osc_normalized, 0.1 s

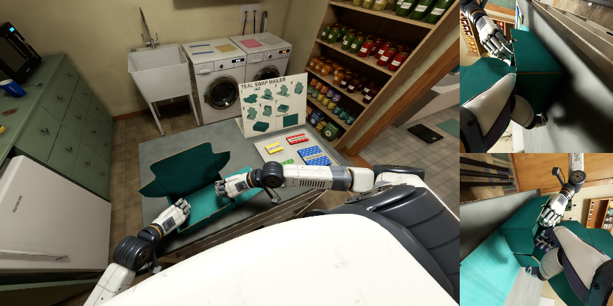R 383 -128 71, 63 19 -76, -24 97 4, 50, tips 15 15 124, 21 79 125, 4 80 125, -13 80 122, -27 82 109. L 378 102 25, 65 3 -76, -9 100 -4, 57, tips 15 -10 124, 21 -83 126, 4 -83 125, -12 -83 122, -28 -86 109. Base. Head -23 53. Camera 115 -30 683, 56 -23 -80, -39 -92 0

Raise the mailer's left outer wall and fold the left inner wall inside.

[-0.002, -0.023, 0.042, 0.016, 0.099, -0.017, -0.04, 0.000, 0.000, 0.000, 0.000, 0.000, 0.000, 0.000, 0.000, 0.000, 0.000, 0.000, 0.000, 0.000, 0.000, 0.000, -0.008, -0.002, 0.056, -0.006, 0.069, 0.005, -0.19, 0.000, 0.000, 0.000, 0.000, 0.000, 0.000, 0.000, 0.000, 0.000, 0.000, 0.000, 0.000, 0.000, 0.000, 0.000, 0.000, 0.000, 0.000, 0.000, 0.000]
